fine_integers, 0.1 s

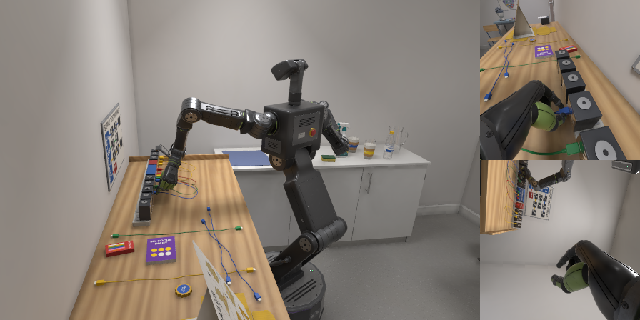R 368 -367 328, 92 27 -27, -15 91 40, 7, tips 15 31 124, 15 63 126, 7 43 74, -10 40 66, -21 39 60. L 312 610 54, 24 48 -84, 91 -42 1, 0, tips 13 -37 123, 16 -59 126, 6 -45 63, -10 -43 56, -22 -42 51. Base. Camera -1057 1314 781, 70 -63 -35, -66 -75 3
36764,-36681,32808,1335,18725,4946,732,1523,3100,12446,1508,6322,12584,669,4342,7366,-974,4026,6585,-2150,3880,5977,31200,60953,5440,-23276,-14873,-6886,33,1289,-3661,12344,1582,-5902,12588,650,-4485,6262,-1007,-4317,5585,-2209,-4202,5092,0,0,0

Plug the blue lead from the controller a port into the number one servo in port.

36905,-36512,32822,1331,18738,4937,691,1568,3166,12466,1477,6292,12573,664,4354,7371,-978,4021,6591,-2128,3861,5895,30963,60792,5401,-23257,-14813,-6951,0,1719,-5994,11426,2061,-3263,11375,645,-4492,6263,-998,-4271,5573,-2158,-4171,5083,21,33,-2
